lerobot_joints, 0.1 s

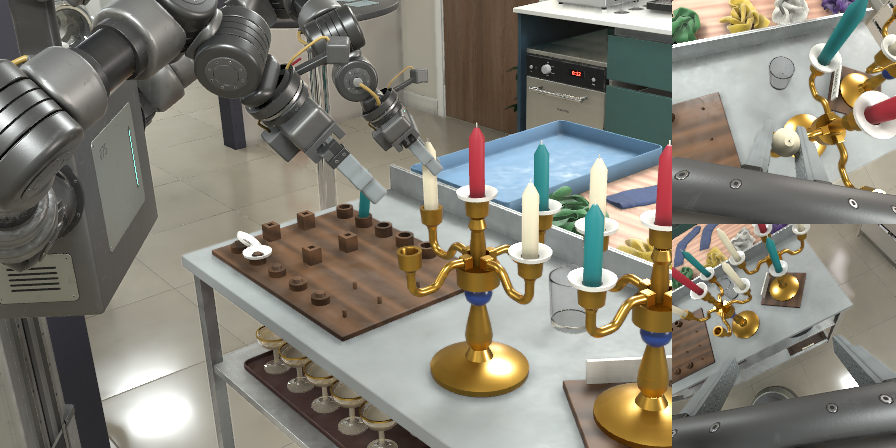R joints 145 55 -104 122 -69 17 144, 495 -277 526, 55 30 -78, 39 -92 -8, 110. L joints 122 31 -116 114 -68 -17 -5, 611 232 351, 61 5 -79, 8 -100 0, 24. Torso joints 928. Camera 541 -1300 889, -6 92 -39, 100 4 -7
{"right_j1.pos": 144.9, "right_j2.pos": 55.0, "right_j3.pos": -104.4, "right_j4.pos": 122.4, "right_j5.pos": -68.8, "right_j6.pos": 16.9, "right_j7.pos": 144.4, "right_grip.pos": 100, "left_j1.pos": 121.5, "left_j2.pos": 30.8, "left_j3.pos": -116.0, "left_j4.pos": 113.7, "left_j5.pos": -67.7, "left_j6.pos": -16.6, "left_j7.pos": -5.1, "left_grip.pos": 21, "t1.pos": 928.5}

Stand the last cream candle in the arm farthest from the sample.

{"right_j1.pos": 144.8, "right_j2.pos": 54.8, "right_j3.pos": -104.5, "right_j4.pos": 122.0, "right_j5.pos": -68.8, "right_j6.pos": 16.9, "right_j7.pos": 144.3, "right_grip.pos": 100, "left_j1.pos": 121.3, "left_j2.pos": 30.7, "left_j3.pos": -116.1, "left_j4.pos": 113.0, "left_j5.pos": -67.6, "left_j6.pos": -15.7, "left_j7.pos": -5.9, "left_grip.pos": 0, "t1.pos": 927.9}
